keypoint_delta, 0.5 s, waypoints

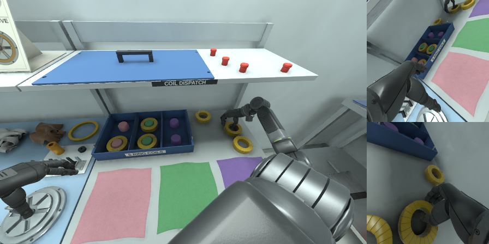R 292 560 534, -1 100 0, -83 0 55, 36, tips 15 21 124, 21 72 125, 4 72 125, -12 73 122, -27 74 109. L -359 386 105, 0 100 0, -39 0 -92, 96, tips 15 12 123, 21 -106 124, 4 -106 125, -13 -107 122, -28 -104 102. Base. Head -35 44. Camera 590, 1 71 70, 100 -2 0

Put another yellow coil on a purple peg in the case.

R500506500489500507510500493t500510500i500492500m500492500r500492500l500492500 L500500500 B500500500
